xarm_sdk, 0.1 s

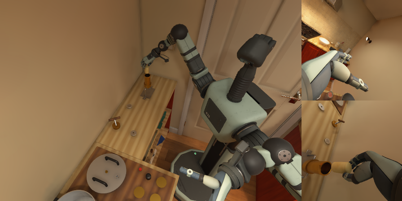R 284 -596 280, 9 -40 -91, 98 22 1, 23, tips 12 20 104, 17 58 105, 4 55 104, -11 51 102. L 500 310 632, 90 -44 1, -44 -90 4, 81, tips 13 10 103, 18 -89 104, 3 -89 105, -11 -90 102. Base. Camera 610 388 1078, -23 -62 -75, -94 35 0
right.set_servo_cartesian([283.7, -595.7, 280.4, 179.7, 24.5, 102.4])
right.set_gripper_position(246)
right.move_thumb(12.4, 20.2, 103.9)
right.move_index(17.3, 57.6, 105.2)
right.move_middle(3.6, 54.7, 104.0)
right.move_ring(-10.6, 51.5, 102.4)
left.set_servo_cartesian([500.0, 310.4, 631.6, 75.6, -87.4, 78.0])
left.set_gripper_position(850)
left.move_thumb(12.6, 10.3, 103.3)
left.move_index(17.7, -89.0, 104.3)
left.move_middle(3.4, -89.5, 105.3)
left.move_ring(-10.6, -90.1, 102.1)
base.move(0.0, 0.0, 0.0)

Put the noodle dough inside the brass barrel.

right.set_servo_cartesian([278.0, -600.0, 273.8, 179.8, 24.6, 103.0])
right.set_gripper_position(93)
right.move_thumb(13.2, 27.0, 102.7)
right.move_index(17.4, 51.8, 104.1)
right.move_middle(3.7, 53.8, 103.7)
right.move_ring(-10.6, 51.4, 102.4)
left.set_servo_cartesian([500.6, 309.9, 631.5, 75.1, -87.3, 78.6])
